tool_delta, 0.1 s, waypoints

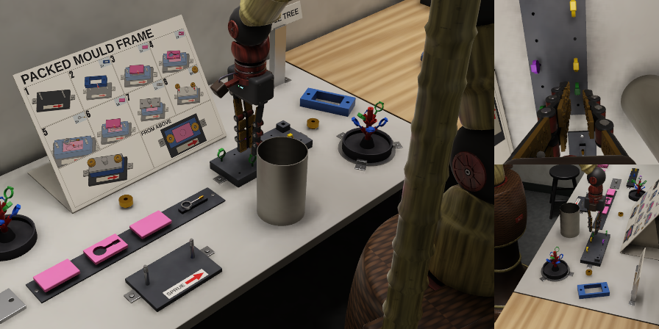R 5 858 1255, 0 100 0, 66 0 -75, 18. Camera 1739, 0 59 81, 100 1 0

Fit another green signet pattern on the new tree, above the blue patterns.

R502501512500500500500
